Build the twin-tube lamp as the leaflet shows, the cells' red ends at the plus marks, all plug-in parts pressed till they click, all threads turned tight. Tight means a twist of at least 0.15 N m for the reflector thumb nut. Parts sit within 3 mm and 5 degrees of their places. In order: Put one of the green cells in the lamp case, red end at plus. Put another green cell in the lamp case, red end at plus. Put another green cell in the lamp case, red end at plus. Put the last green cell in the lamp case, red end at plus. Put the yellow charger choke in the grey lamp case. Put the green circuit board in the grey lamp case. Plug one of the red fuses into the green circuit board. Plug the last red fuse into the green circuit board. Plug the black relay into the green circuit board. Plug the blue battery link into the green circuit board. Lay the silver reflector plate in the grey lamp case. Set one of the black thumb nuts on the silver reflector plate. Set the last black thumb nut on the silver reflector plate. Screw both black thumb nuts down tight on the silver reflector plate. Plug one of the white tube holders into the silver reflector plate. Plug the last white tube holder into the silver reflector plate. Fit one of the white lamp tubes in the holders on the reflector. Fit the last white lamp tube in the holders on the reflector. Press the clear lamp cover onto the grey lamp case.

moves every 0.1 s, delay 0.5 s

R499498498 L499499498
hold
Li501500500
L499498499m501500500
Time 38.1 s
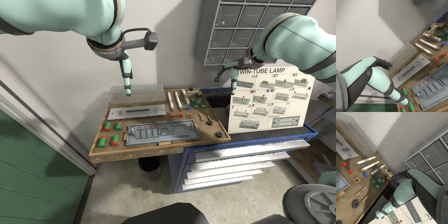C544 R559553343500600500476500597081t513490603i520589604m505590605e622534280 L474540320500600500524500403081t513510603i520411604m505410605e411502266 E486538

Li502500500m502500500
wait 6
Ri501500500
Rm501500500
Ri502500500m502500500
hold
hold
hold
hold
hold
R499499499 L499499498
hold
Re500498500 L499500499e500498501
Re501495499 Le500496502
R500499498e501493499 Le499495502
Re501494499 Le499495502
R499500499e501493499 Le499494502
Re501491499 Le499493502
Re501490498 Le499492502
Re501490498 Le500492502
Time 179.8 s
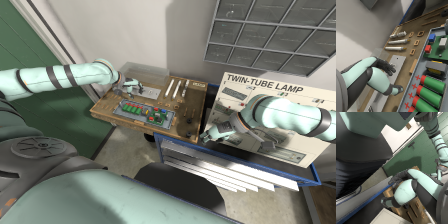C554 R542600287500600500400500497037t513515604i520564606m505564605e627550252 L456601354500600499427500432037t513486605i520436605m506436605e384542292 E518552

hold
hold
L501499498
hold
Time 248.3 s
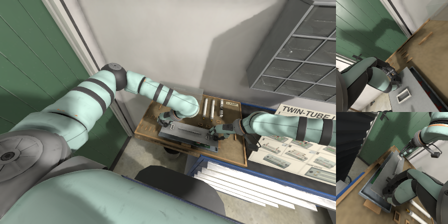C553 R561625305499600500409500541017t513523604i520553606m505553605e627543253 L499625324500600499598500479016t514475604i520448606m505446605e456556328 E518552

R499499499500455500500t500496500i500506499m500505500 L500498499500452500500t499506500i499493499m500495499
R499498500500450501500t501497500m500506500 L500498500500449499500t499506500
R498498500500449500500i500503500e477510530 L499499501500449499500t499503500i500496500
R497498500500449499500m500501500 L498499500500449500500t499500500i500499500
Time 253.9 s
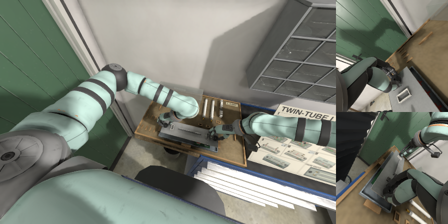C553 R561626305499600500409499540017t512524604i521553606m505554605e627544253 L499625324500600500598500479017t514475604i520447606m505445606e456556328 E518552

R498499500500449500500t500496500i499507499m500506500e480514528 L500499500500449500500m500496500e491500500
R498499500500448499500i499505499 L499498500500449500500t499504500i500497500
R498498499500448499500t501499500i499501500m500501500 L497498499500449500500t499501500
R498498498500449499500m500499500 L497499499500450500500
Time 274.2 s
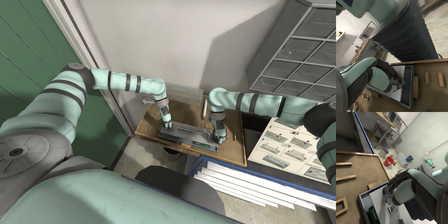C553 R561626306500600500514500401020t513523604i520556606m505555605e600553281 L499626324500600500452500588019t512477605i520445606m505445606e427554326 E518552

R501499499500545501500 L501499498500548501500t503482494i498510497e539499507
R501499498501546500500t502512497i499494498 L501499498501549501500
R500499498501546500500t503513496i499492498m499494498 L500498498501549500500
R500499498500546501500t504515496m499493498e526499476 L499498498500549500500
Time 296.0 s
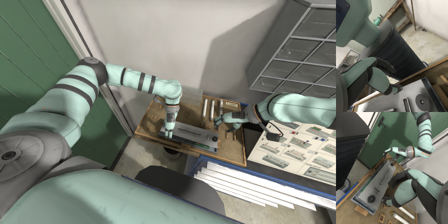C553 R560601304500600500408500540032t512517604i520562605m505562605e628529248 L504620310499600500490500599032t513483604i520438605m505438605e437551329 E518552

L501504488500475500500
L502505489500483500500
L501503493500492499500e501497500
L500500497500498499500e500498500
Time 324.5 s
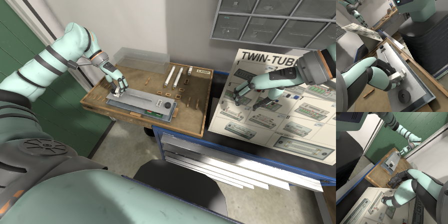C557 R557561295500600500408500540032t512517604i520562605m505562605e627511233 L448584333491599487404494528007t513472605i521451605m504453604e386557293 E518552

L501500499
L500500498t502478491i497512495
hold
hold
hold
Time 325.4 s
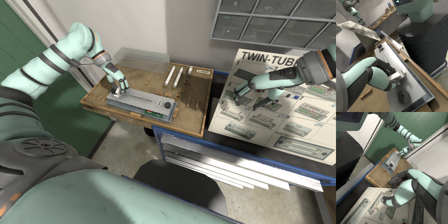C557 R557561295500600500408500540032t512517604i520562605m505562605e627511233 L448585333486598485405491530007t513472605i520451605m504453604e388556295 E518552

Lt501500500i500501500m500501500
Lt500501500i500499500m500499500
Lt500501500i500498500m499498500
Lt500501500i500498500m499497500
Lt500502500i500497500m500497500
Lt500503500i500497500m500497500
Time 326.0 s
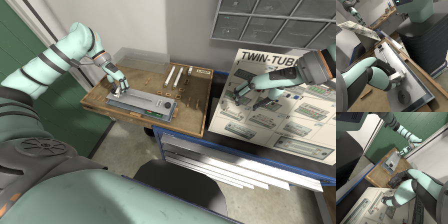C557 R557561295500600500408500540032t512517604i520562605m505562605e627511233 L448585333486598485405491530009t513473605i520451605m504452604e388556295 E518552

Lm500499500
Lm501499500
Li500499500m501498501
Lt500500499
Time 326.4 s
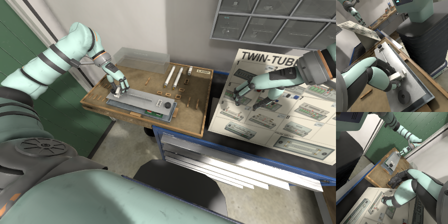C557 R557561295500600500408500540032t512517604i520562605m505562605e627511233 L448585333486598485405491530014t513475605i520448605m503449604e388556295 E518552

Lm501498501
hold
hold
L500498499t500499500
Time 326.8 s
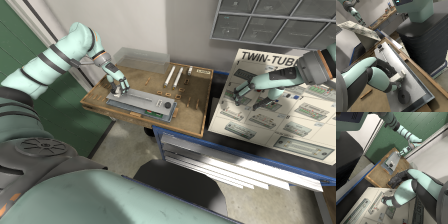C557 R557561295500600500408500540032t512517604i520562605m505562605e627511233 L448585333486598485405491530018t513477605i520446605m504447604e388556295 E518552

Lm500499500
hold
hold
hold
L500497498502500499500t500499500m500501500
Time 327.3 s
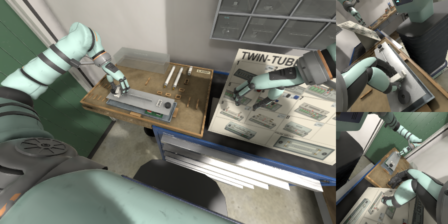C557 R557561295500600500408500540032t512517604i520562605m505562605e627511233 L448585333486598485405491530019t513477604i520445605m505446605e388556295 E518552

L500497498503501498500t500492498i499504499m500504499
L500497498505501497500t500499500i500501500m500501500
L499496498506500496500t500492498i499504499m500504499
L499496498506500496500t501488497i499506499m500505498
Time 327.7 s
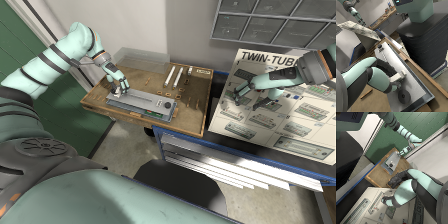C557 R557561295500600500408500540032t512517604i520562605m505562605e627511233 L448585333486598485405491530019t513476604i520445605m505445605e388556295 E518552

L500496498506501496500
L500496499506501496500t501491497m500505498
L499497499505500496500t500495499i500504499m500503499
L499497499504500497500t500498499i500503499m500502499
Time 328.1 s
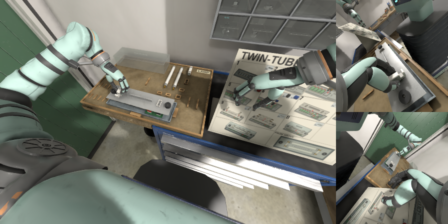C557 R557561295500600500408500540032t512517604i520562605m505562605e627511233 L448584333490599491405493531014t513473604i520447605m505447605e386557293 E518552

L500497499504500498500t500499500i500502499m500501500
L501498498t500499500i500501500
Lt500499500m500500501
Lt501500500i500499500
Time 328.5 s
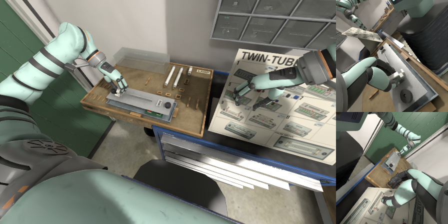C557 R557561295500600500408500540032t512517604i520562605m505562605e627511233 L448583333496600500405496531010t513470603i519448605m505448604e384560289 E518552

hold
Lt500499500i500501500m500501500
Lt500499500
hold
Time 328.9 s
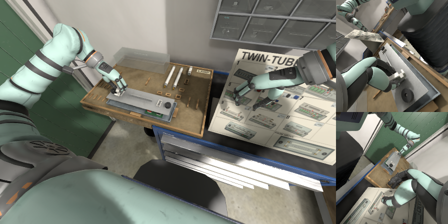C557 R557561295500600500408500540032t512517604i520562605m505562605e627511233 L448583333499600504405497530012t513472604i520448605m505448605e384561288 E518552

hold
L500497499t500498499m500501499
L500496499t500493498i499503499m500503498
L500495499t501489496i499506498m500505497
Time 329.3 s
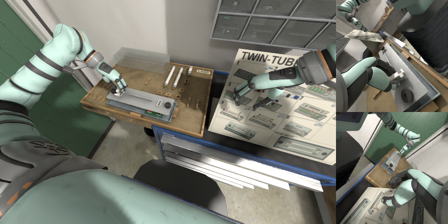C557 R557561295500600500408500540032t512517604i520562605m505562605e627511233 L448583333499600504405497530013t513473604i520448605m506448606e384561288 E518552

L500495498t501487496i499507498m499506498
hold
hold
hold
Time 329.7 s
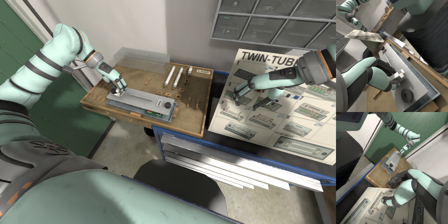C557 R557561295500600500408500540032t512517604i520562605m505562605e627511233 L448582333498600504405497530012t513473604i520448605m506448605e384561288 E518552

Lm500505498
hold
R501500499e500497501 L501499499e502501500
Re500493502 Le503500499
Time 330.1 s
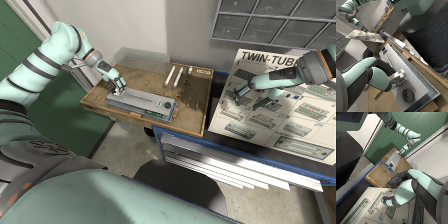C557 R557561295500600500408500540032t512517604i520562605m505562605e627511233 L448581333498600504405497530009t513471604i520449605m505449605e384560288 E518552

Re499491502 L500499499e503498498
R500500498e499490503 Le503497497
Re499489503 Le503496497
Re499488503 Le504495496
Re499488504 Le504495496
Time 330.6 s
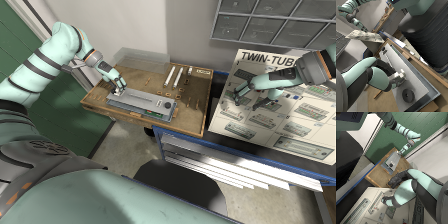C557 R558563296500600500408500540032t512517604i520562605m505562605e627511233 L448583334499600504405497530009t513471604i520449605m505449605e384561289 E518552

Re499487504 Le504494495
Re499488504 Le505495495
R500499498e499488504 Le505495496
Re499490503 L500498498e504495496
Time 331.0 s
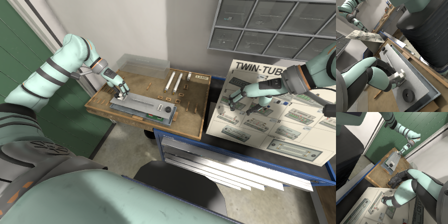C555 R559571298500600500408500540032t512517604i520562605m505562605e627514237 L449591336499600504405497530009t513471604i520449605m505449605e386567290 E518552

R500498499e500493503 Le503496497
Re500495502
hold
hold
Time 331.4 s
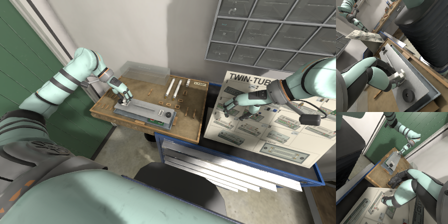C554 R559580301500600500408500540032t512517604i520562605m505562605e628518241 L450600339499600504405497531009t513471604i520449605m505449605e389574290 E518552

hold
L500497499
hold
hold
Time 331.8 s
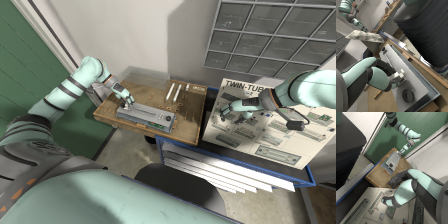C553 R560586302500600500408500540032t512517604i520562605m505562605e628521243 L450606340499600504405497530009t513471604i520449605m505449605e390578290 E518552

L500499500494501500500
L500500501488501501500
L501501502486501502500
L501501502485501501500t500488496m500504499
L501501501485501501500
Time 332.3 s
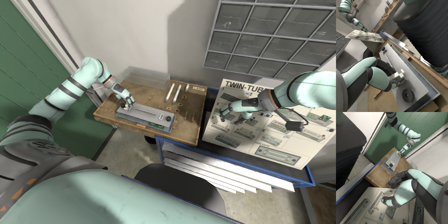C554 R560586302500600500408500540032t512517604i520562605m505562605e628520243 L450606340499600504405497530009t513471604i520449605m505449605e390578290 E518552

L500501501485501502500
L500500501488501501500
L500500500492501501500
L500499499496500501500
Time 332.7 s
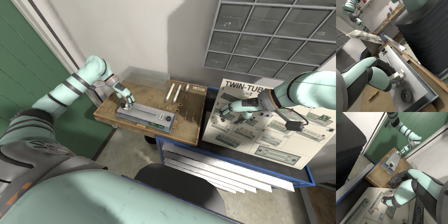C554 R560586302500600500408500540032t512517604i520562605m505562605e628521243 L450607341497599486405501532009t513471604i520449605m505449605e393574297 E518552

hold
hold
hold
hold
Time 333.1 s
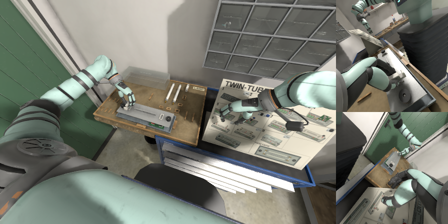C554 R560586302500600500408500540032t512517604i520562605m505562605e628520243 L450607341495594466406507533009t512470604i520449605m505448606e397571303 E518552

L500499498502496498500
L499500497503493497500
L499500497
hold
L501499499500499500500
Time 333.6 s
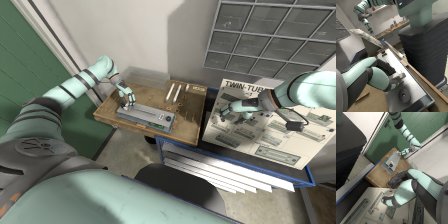C554 R560586302500600500408500540032t512517604i520562605m505562605e628520243 L450608341494593464406507532009t512470604i520449605m505448606e397571303 E518552

hold
hold
hold
hold
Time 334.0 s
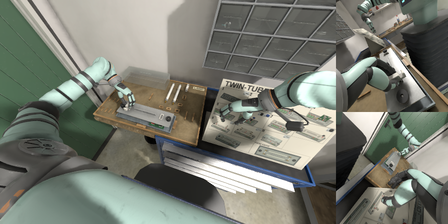C554 R560585302500600500408500540032t512517604i520562605m505562605e628520243 L450608340499594466404509527009t512470604i520449605m505448606e395573300 E518552

L500498499501500500500
L500499499t502489496m500506497
L500500499501499500500
L500500499
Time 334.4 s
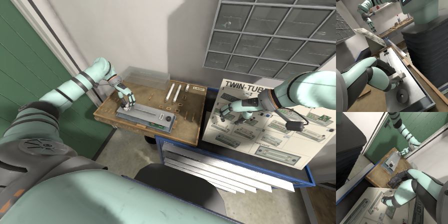C554 R560586302500600500408500540032t512517604i520562605m505562605e628520243 L450608340499594466404509526009t512471604i520449605m505448606e395573300 E518552

L500500499500500500500
L500500499
L500500499
hold
